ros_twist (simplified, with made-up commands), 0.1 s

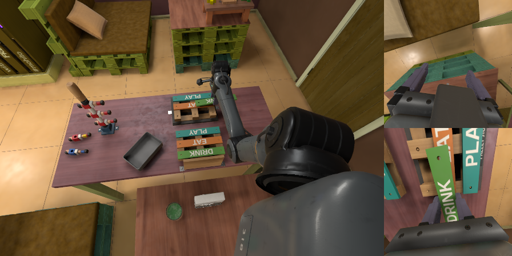R 263 -669 88, 0 0 -100, 51 -86 0, 37. L 608 251 111, 0 0 -100, 0 -100 0, 94. Base. Head -71 60. Camera 182 -62 828, 16 -47 -87, -94 -33 0

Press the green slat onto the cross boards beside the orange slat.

right_twist: {linear: {x: 0.052, y: 0.059, z: -0.001}, angular: {x: 0.04, y: 0.05, z: -0.16}}
right_gripper: {position: 0.014}
left_twist: {linear: {x: 0.000, y: 0.000, z: 0.000}, angular: {x: 0.00, y: 0.00, z: 0.00}}
left_gripper: {position: 0.094}
cmd_vel: {linear: {x: 0.000, y: 0.000}, angular: {z: 0.00}}
head: {pan: 0.00, tilt: 0.00}
